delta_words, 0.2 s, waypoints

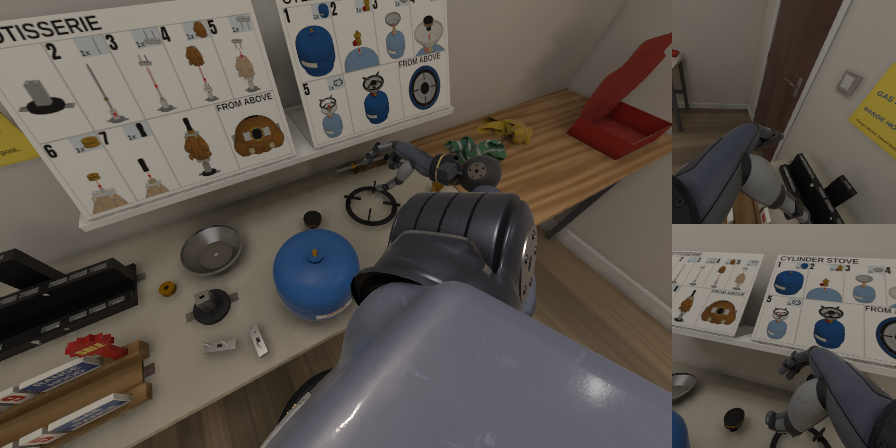R 94 419 469, -69 71 11, -36 -47 81, 55, tips 15 10 124, 23 81 125, 6 81 125, -10 40 67, -21 39 60. L -641 310 -17, -28 58 77, 94 0 34, 96, tips 15 12 123, 21 -106 124, 4 -106 125, -13 -107 122, -28 -104 102. Base. Head -55 53. Camera 654, 0 80 60, 100 0 0

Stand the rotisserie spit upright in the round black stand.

R right 16 down 29 away 19 tipaway 2 cw 2 tipright 4 close 8t500504500i500495500m500495500r500501500l500500500 L right 0 B500500500
